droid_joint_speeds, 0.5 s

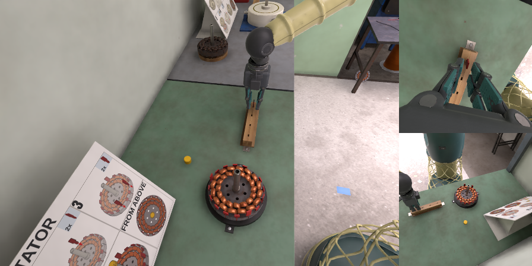R joints 123 32 53 101 -64 -70 -57, 751 -125 73, -1 -1 -100, -93 -37 1, 20. Torso joints 498. Camera 499 455 640, 45 -47 -76, -79 -61 -9

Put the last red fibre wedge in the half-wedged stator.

[-0.01, 0.00, 0.00, 0.00, -0.01, 0.01, -0.02, 1.00, 0.000]
